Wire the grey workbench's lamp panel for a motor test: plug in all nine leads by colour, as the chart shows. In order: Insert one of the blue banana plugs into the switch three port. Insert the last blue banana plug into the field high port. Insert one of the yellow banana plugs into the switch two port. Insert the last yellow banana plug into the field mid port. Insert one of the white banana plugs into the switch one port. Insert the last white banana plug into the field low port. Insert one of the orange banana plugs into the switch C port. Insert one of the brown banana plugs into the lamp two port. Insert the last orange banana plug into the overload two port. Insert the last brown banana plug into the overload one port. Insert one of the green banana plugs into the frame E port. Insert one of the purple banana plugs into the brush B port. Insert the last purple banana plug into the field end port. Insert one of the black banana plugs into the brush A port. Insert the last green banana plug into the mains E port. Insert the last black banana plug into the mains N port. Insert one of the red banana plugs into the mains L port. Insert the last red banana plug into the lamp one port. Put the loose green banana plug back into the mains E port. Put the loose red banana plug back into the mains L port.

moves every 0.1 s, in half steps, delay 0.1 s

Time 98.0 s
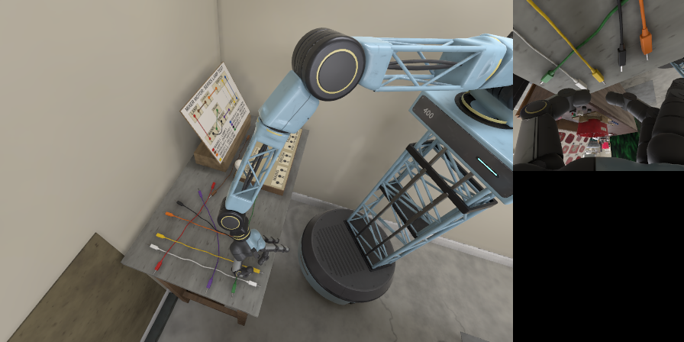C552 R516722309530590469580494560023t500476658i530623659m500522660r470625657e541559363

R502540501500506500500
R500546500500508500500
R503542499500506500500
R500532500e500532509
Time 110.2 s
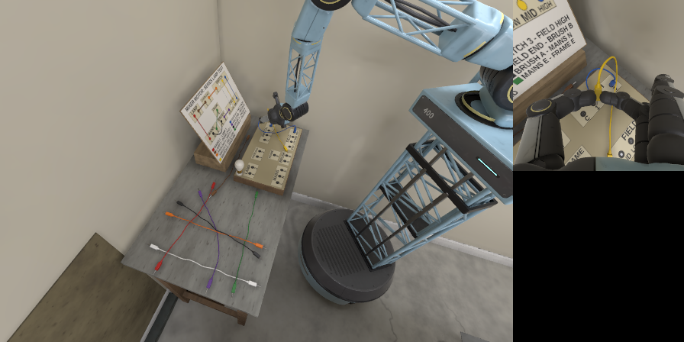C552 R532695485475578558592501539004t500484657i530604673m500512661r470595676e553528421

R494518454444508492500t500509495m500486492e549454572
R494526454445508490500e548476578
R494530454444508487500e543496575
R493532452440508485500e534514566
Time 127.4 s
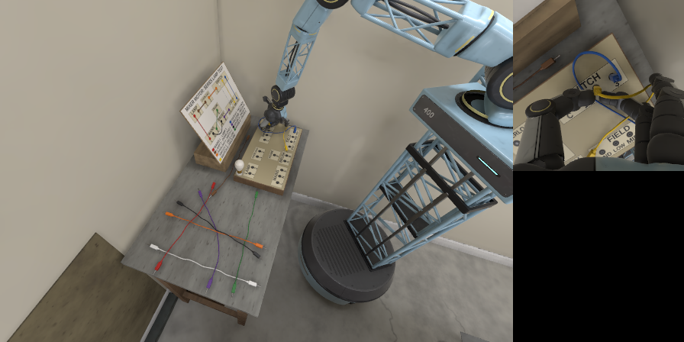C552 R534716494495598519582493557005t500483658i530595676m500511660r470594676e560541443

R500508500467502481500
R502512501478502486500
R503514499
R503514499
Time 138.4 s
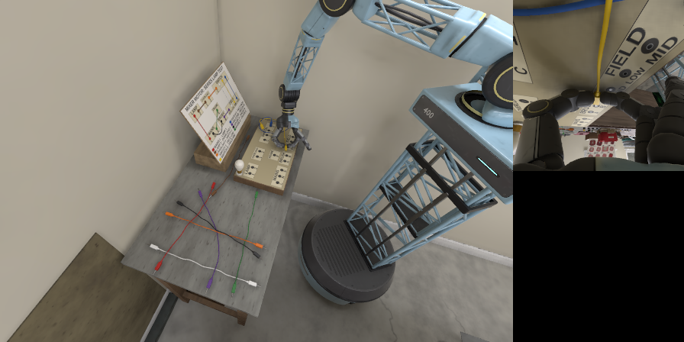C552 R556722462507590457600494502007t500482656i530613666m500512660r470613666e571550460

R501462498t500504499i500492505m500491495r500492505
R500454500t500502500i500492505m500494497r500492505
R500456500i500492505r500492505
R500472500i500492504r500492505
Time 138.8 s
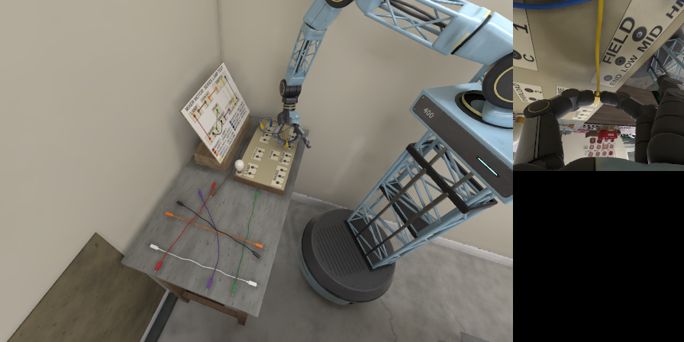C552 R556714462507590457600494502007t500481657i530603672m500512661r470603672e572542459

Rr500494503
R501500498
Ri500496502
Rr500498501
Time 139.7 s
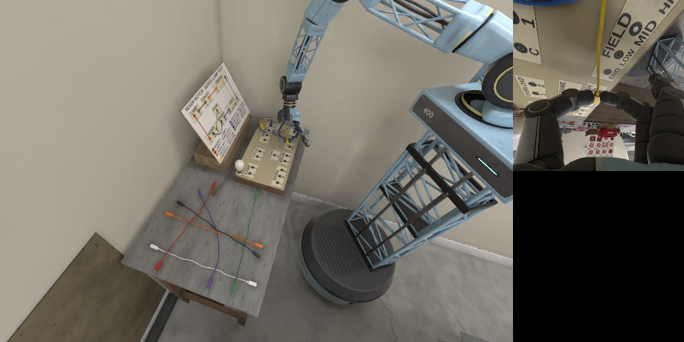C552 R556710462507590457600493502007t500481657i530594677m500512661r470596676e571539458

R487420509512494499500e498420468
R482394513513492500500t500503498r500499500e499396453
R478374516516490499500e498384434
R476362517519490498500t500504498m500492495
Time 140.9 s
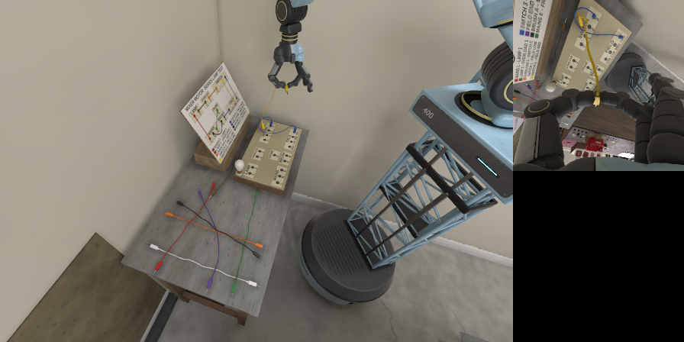C552 R542632471509599494598492519006t500482656i530594677m500512660r470595676e582477414

R482398455518488500500
R489430425518488500500e542440409
R495454408518490500500e541448411
R500478399517490502500t500507497e531460412
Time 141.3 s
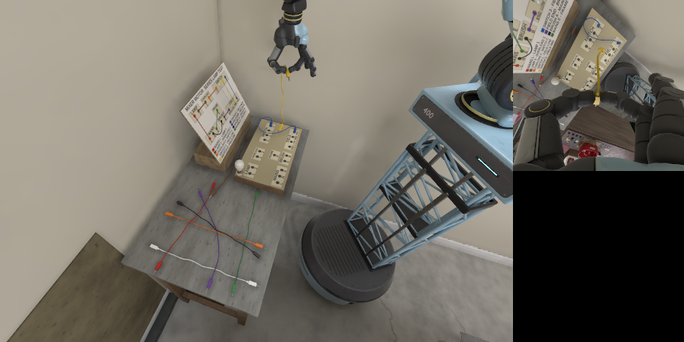C552 R540616458507600507596491526006t500482657i530594677m500512661r470595676e591464396

R501494395515492501500t500506498m500487493e522472412
R502508394515492501500t500503499i500498500m500492496r500498501e514482415
R500520399514492503500i500499500r500499500
R500528403514490503500m500493496
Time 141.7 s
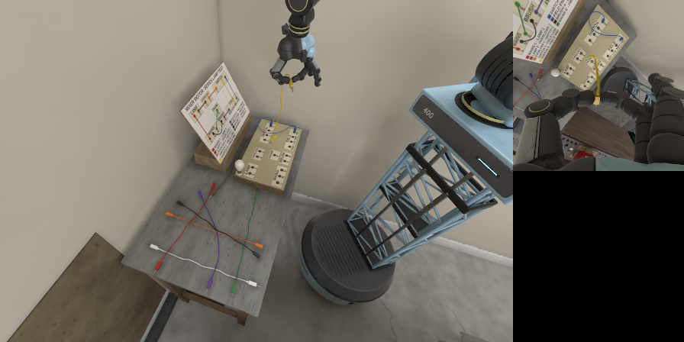C552 R541617437504598518595491531007t500482657i530593677m500512661r470594677e596460379

R500542415514490503500i500501500e486512426
R496558433517490502500r500501500e468528430
R496576464518490505500i500501500e445548432
R496588504518490505500m500492495e426566447
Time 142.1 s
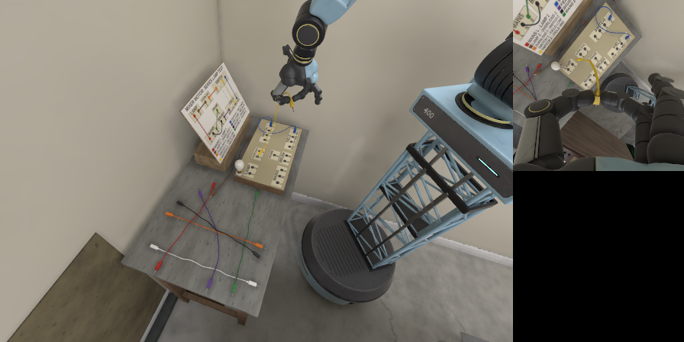C552 R540628424500596528592490537007t500482657i530594677m500512661r470594676e590465364

R497594541517490506500t500504498m500490495e415576473
R497596572517490506500t500505498m500489494
R497594590515490505500t500506497m500488493
R497594595515490505500t500507497m500487492
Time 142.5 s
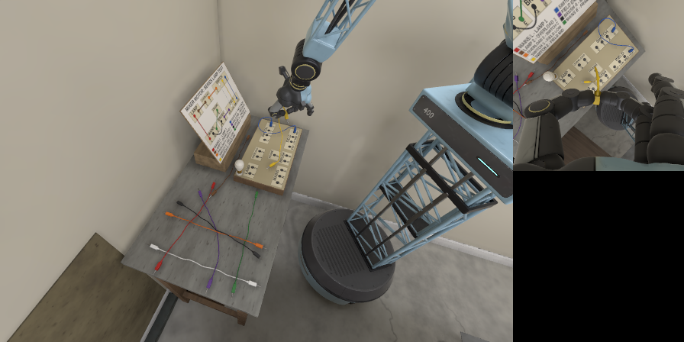C552 R539648436494592539590488542007t500482657i530594677m500512661r470594677e572482362

R494594596516488508500t500508496m500486491
R496594597518488509500
R493594597516488508500
R494594600516490508500e435620552
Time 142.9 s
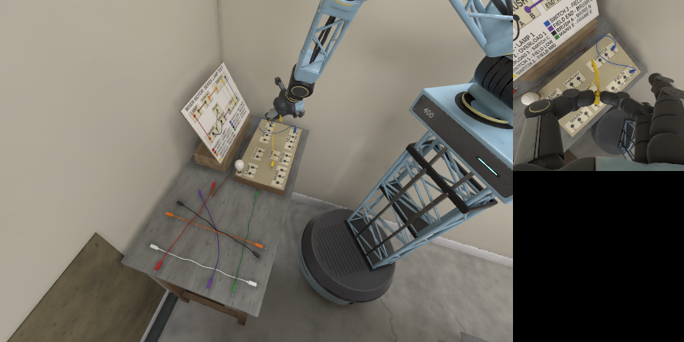C552 R537667455486587547587488548006t500482657i530594677m500512661r470594677e556504369

R494596600516490508500e443618563
R496596601518490509500e452620577
R494596600518488509500e464616594
R497598599517488511500e471622584
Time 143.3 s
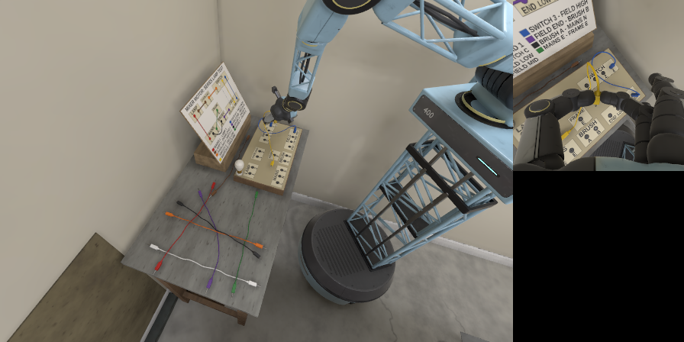C552 R535686475478580555584487552006t500482657i530594677m500512661r470594677e545528384

R496596592515490510500
R498586575512492508500
R498572557511494505500
R500556536
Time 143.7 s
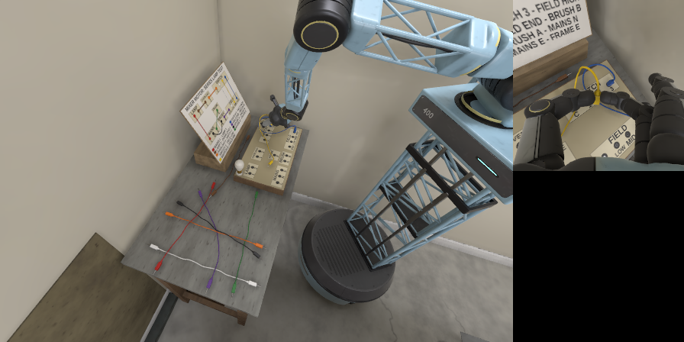C552 R533704490471574560581487556006t500482657i530594677m500512661r470594677e542551395

R501542521504498502500
R500524509e499530506
R503514504t500507497e500520504
R500504500t500504498i500499500m500490494e499508497
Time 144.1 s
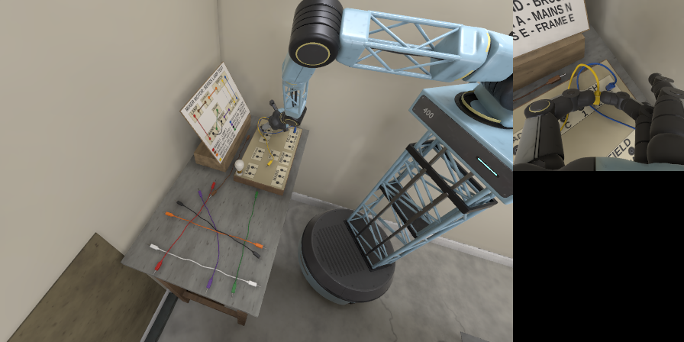C552 R533710493469573561581486557006t500482657i530594677m500512661r470594677e541558396

Rt500502499m500493496
hold
R500500500499500502500t500503499i500501500
hold
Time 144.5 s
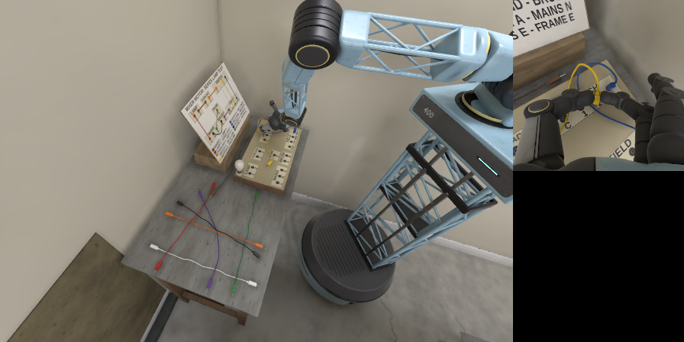C552 R533710493469573561581487557007t500482657i530594677m500512661r470594677e541558396

hold
R500500500512498508500
R502500501522496518500
R503500499532494525500m500492495
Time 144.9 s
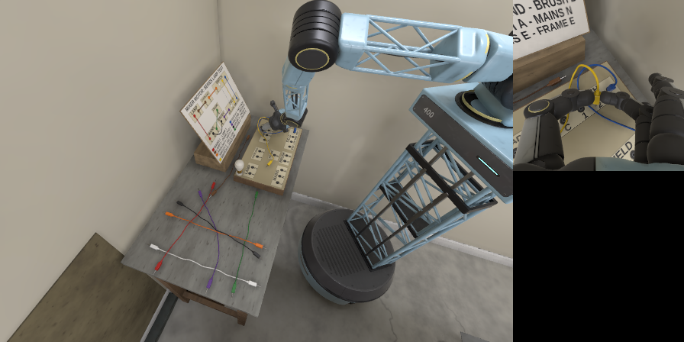C552 R533710493464567565581488557007t500481657i530595677m500512661r470594677e541564392

R502496501538494531500t500505498m500491495e499620421
R502498501537496528500t500506498m500489494
R503500499531496522500t500507497m500488493
R500498500520498514500m500487492
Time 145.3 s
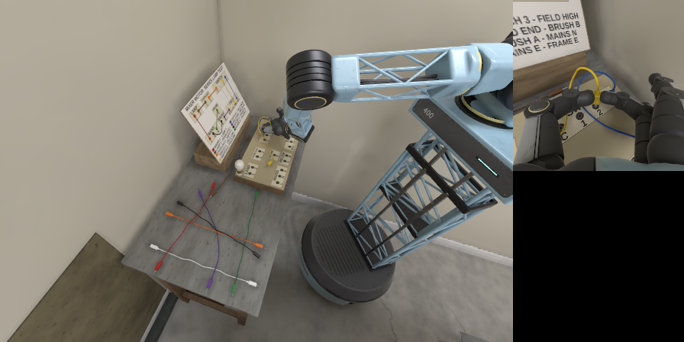C552 R533709493451544576581490558006t500482657i530595677m500512661r470594677e541584380

Rt500508496m500486491
Rt500506497m500487493
R503502499502500501500t500504498i500499500m500491495r500499500
Rt500503499m500493496
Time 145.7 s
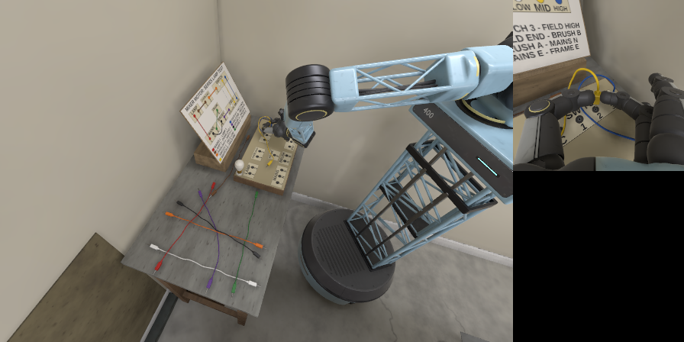C552 R533708493450539577581491558006t500482657i530594677m500512661r470594677e542587379

hold
Ri500501499r500501500
hold
R500500500
R500508500502500501500
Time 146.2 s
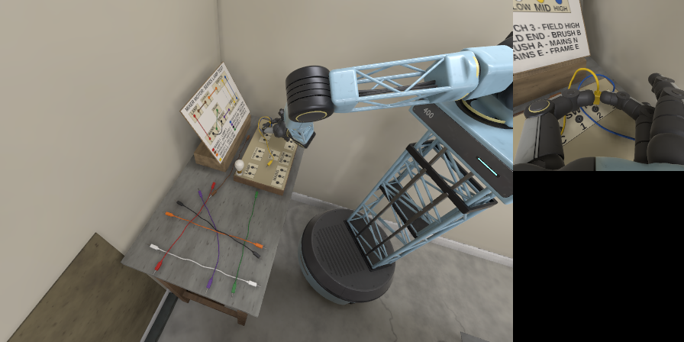C552 R533709493450539577581491558007t500482657i530594676m500512661r470594677e542587378

R503516499504500500500
R503518499504500500500
R499514502
R499514502
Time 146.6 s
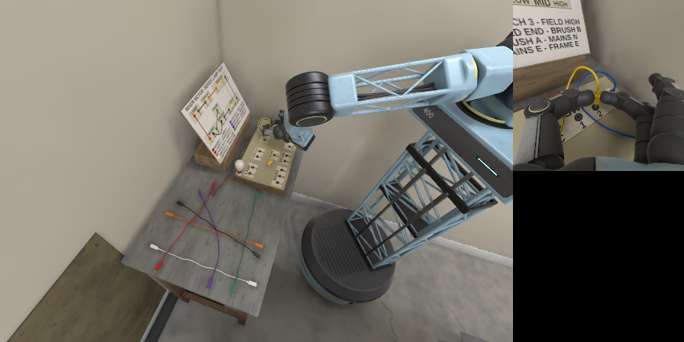C552 R533712493450537578581489557007t500482657i530594676m500512661r470594677e543592378

R499514502
R500510500
R500506500e503512495
R500504500e503510495
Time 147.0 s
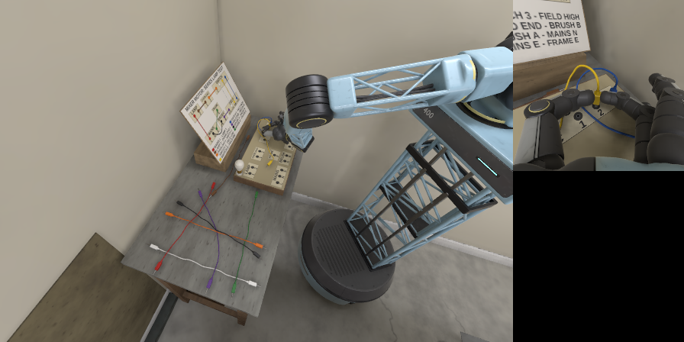C552 R533714494450537578581490557007t500482657i530594676m500512661r470594677e543594378

hold
Rt500505498m500491495
Rt500504499
Rt500505498m500490495
Rt500506498m500489494
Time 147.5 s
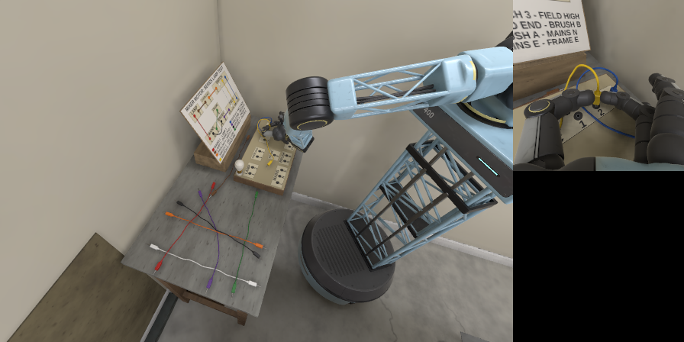C552 R533714494450537578581490557007t500482657i530594676m500512661r470594677e544594378

Rt500507497m500488493
Rm500486492
Rt500508496m500485491
R500502500492500494500
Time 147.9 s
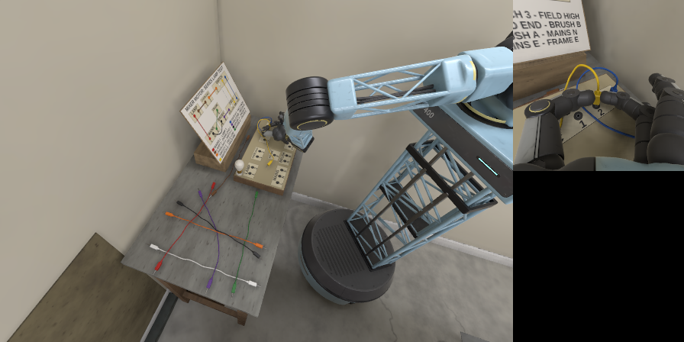C552 R533714494450537578581490557006t500482657i530594676m500512661r470594677e544594378

R502502501479502487500
R502502501467504481500
R502504501456506476500t500507497m500486492
R502504501452506471500m500485492e500364607
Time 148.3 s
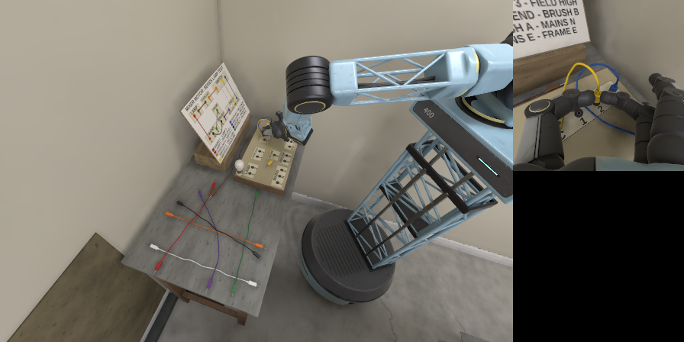C552 R533715493457557570582491557006t500483657i530594676m500512661r470594677e541578388

R501502503450504470500
R502502501454504472500e526378625
R501496503457504474500e537394622
R502498501461504476500
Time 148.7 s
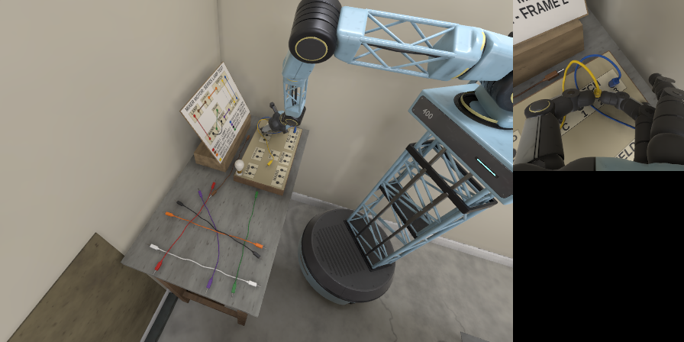C552 R534716493473582550582492557006t500482657i530594676m500511661r470594677e544555410

R502500501463502479500
R501498503465502480500
R501498503465502480500
R501498503465504480500
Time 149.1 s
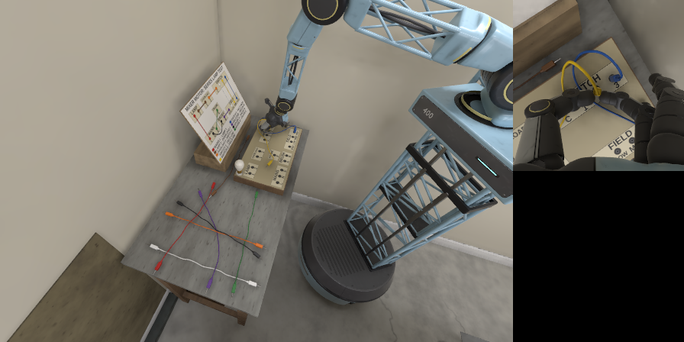C552 R534717493488594531582492557005t500482657i530594676m500511661r470594677e555542435

R500498504466504483500
R501502503466502483500
R499506502468502484500e562520585
R500508500473502486500
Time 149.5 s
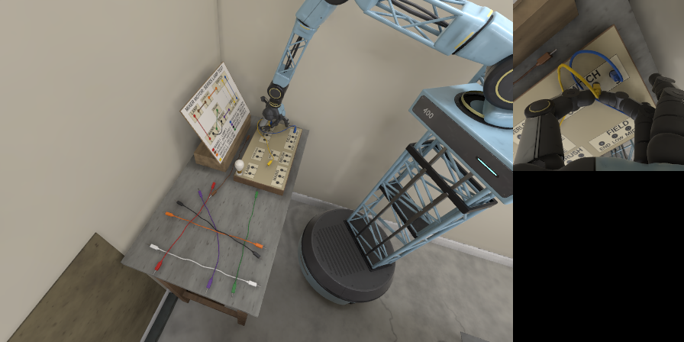C552 R535717493501599511582493557005t500482657i530594676m500510660r470594677e569542455

R498512499
R500514500492500498500
hold
hold
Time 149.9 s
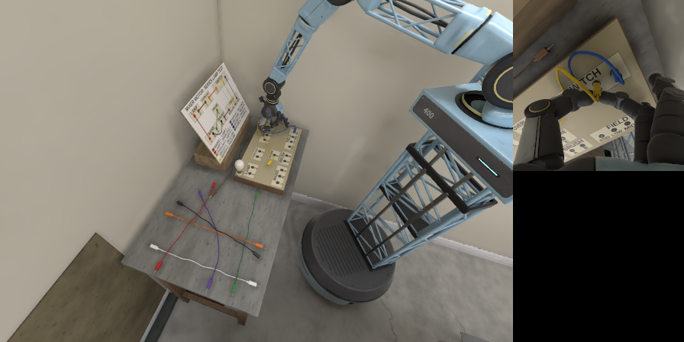C552 R535717493505600504582494557005t500482657i530594676m500510660r470594677e572544460

hold
hold
hold
R500502500t500505497m500492496
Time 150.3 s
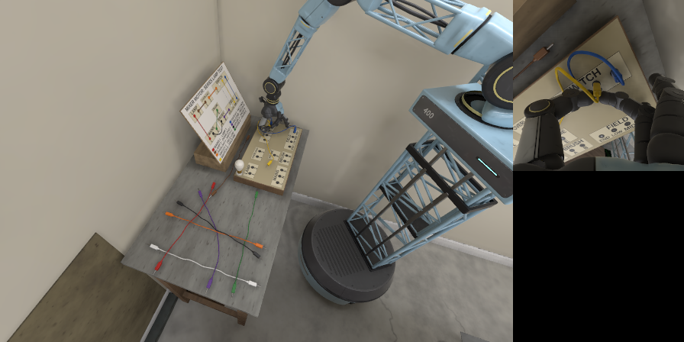C552 R535718493504600503582494557005t500482657i530594676m500510660r470594677e572544460

R500496500t500501499m500498499
R499486502t500499500m500501500
R496476504
R493476510t500499500m500501500
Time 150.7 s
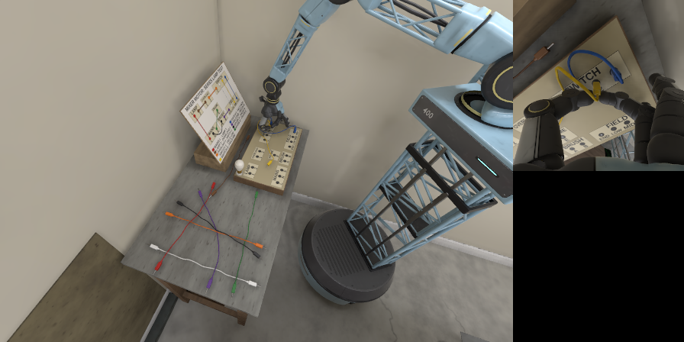C552 R535715493504600503582494557007t500481658i530594676m500511661r470594677e572542460

R493486510t500499500m500501500
R495496506t500496500i500510495m500506500r500510495
Rt500497500i500520489r500517491
Rt500499500i500520489r500521487
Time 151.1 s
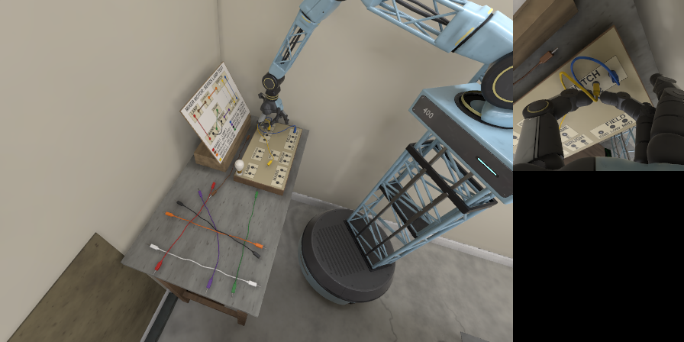C552 R533713495505600503582494557013t500479658i530603672m500515660r470603673e573541460

Rt500501500i500516490r500519487
Ri500512491m500501500r500513490
Ri500508493r500509493
Ri500506495
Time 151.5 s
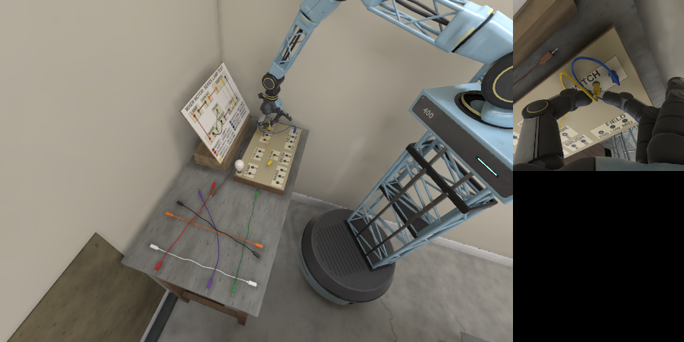C552 R534713495505600503582494557015t500479657i530621660m500517660r470622660e573541460

Rr500503497
Rt500501501i500502498m500499500
R501498498t500505501m500495500
Rt500505500
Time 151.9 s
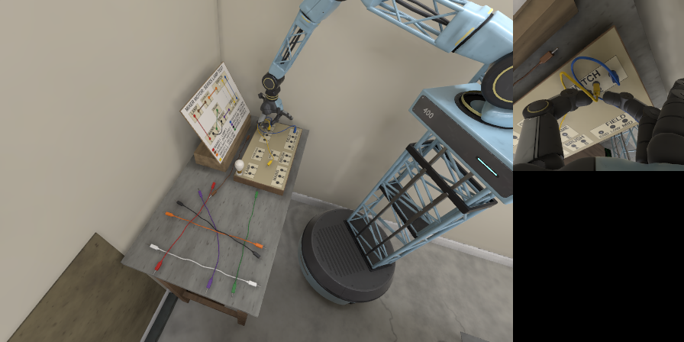C552 R534713494505600503582494557012t500480658i530623659m500516660r470624657e573541460

R500498500t500505500m500495500
Rt500504500m500494500
Rt500504500m500495500
Rt500504500m500494500
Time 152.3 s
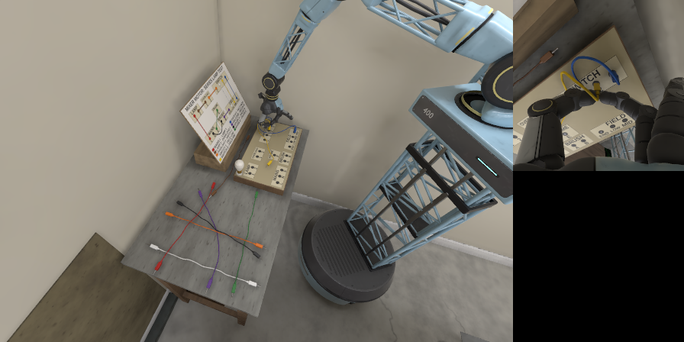C552 R534713494505600503582494557002t500485658i530621661m500510661r470625657e573541460

Rt500503498i500503497m500493496r500498502
Rt500509494i500499500m500484490r500494505
Rt500514490i500496503m500477484r500493506
Rt500515491i500494505m500477484r500492506
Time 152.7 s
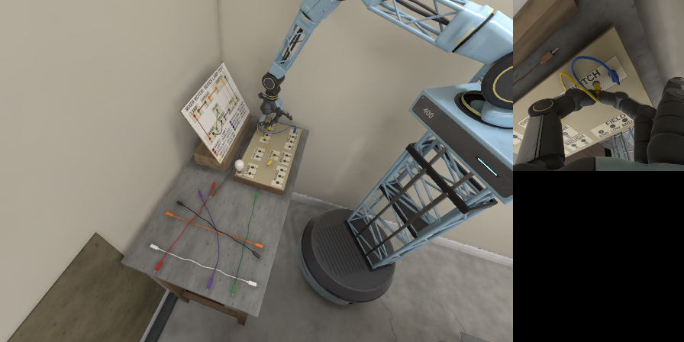C552 R534713494504600503582494557000t500486658i530616665m500509661r470620661e573541460

Ri500495504r500492506
Ri500497502r500492506
R500506500i500497502r500492505
R500510500r500492505
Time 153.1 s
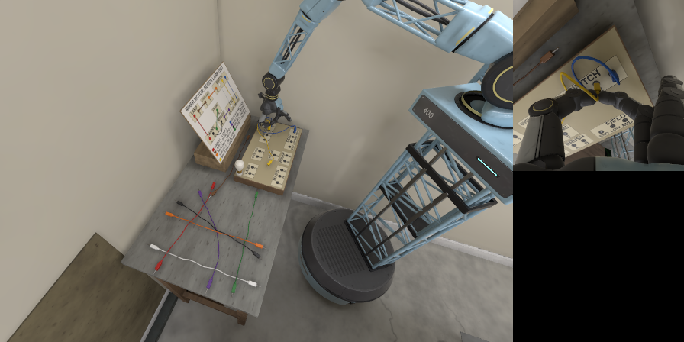C552 R533713494504600503582495557000t500486658i530610669m500510661r470611668e573541460

R503516499i500497502r500492505
R503520499i500497502r500492505
R503524499m500476484r500492505
R503526499r500492504
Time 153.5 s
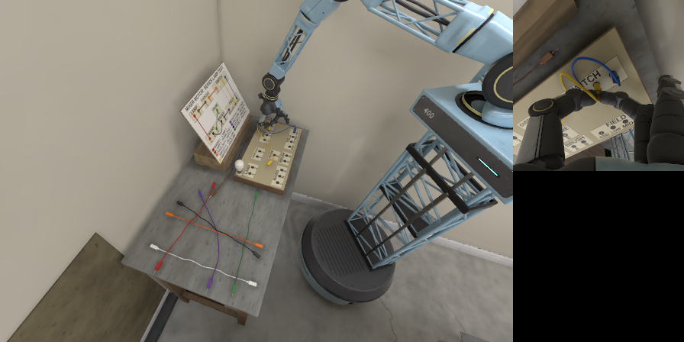C552 R533714495504600504582495557000t500486658i530607671m500510660r470601673e573542460

R503530499
R502526501
R502526501
Rr500498501
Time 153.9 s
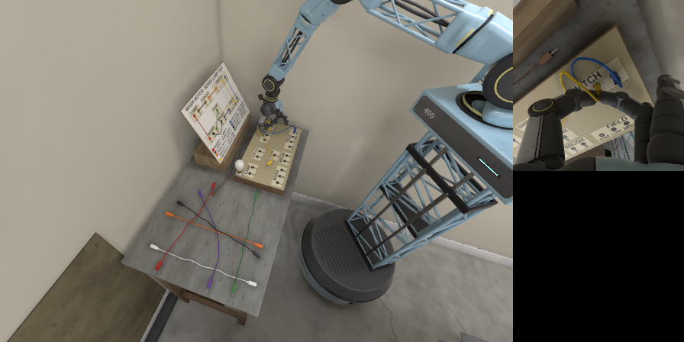C552 R533715494504600504582495557001t500486657i530607671m500511660r470596676e572544460

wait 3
Rt500513493m500477487r500502499
R502520501t500506497i500506495m500488493r500512494
R502516501t500495500i500509493m500503498r500524486
R503512499t500490502i500516488m500511501r500522486
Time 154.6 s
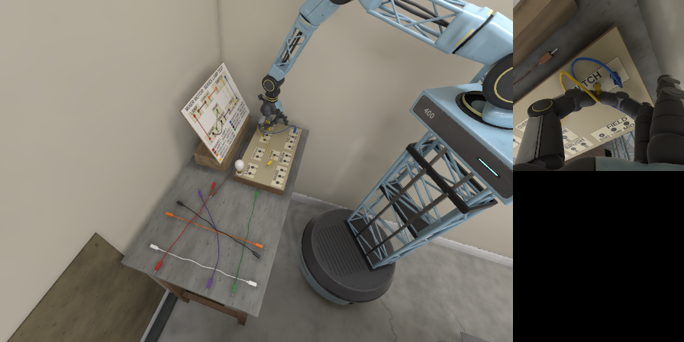C552 R533716494504600503582495557001t500486656i530609669m500510659r470601674e572544460

R504502497500500500500t500489503i500514489m500513502r500519486
R505492491t500488504m500513503
R510482480t500489504m500505501r500508493
R514472471500502500500t500496501i500503497m500501500r500504497
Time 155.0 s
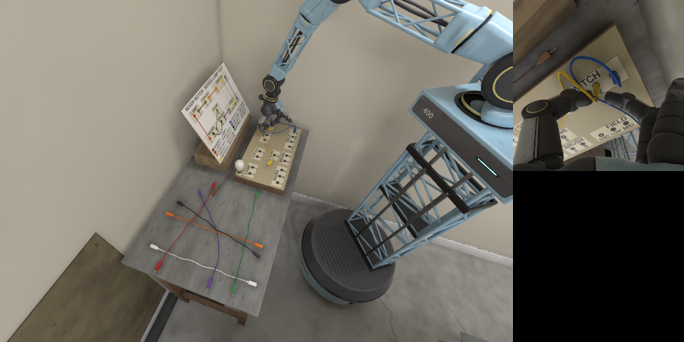C552 R534715493504600503582495557024t500476658i530622659m500523660r470623659e572541459

R518456464499504502500t500501500m500498500e508446493
R519446458496510503500i500504496
R513440453492520503500
R506444445487532503500
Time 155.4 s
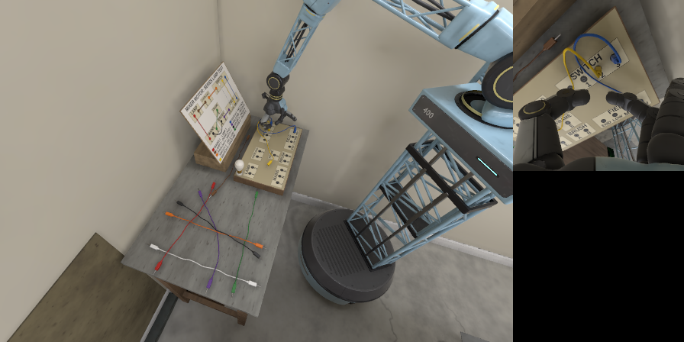C552 R538706486502600502585497553024t500475658i530622659m500522660r470624657e574529458

R497454436482542504500i500504496
R494470428478550504500
R491490424475556505500
R487508419473556504500e533510537
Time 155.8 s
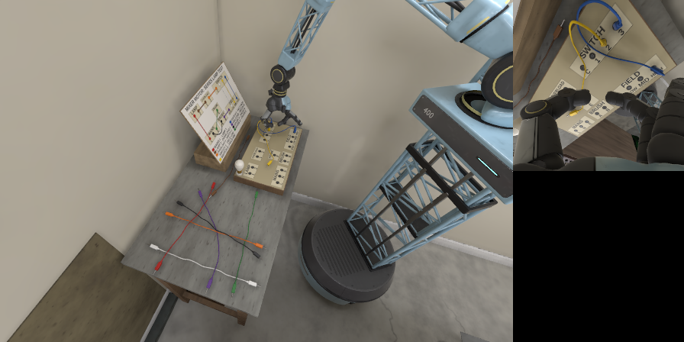C552 R538697472498599490597504524023t500476658i530622659m500522660r470625657e579522460

R486518417472556502500e532526543
R489524416472556502500e531536545
R491526417472556502500
R488526418473556500500
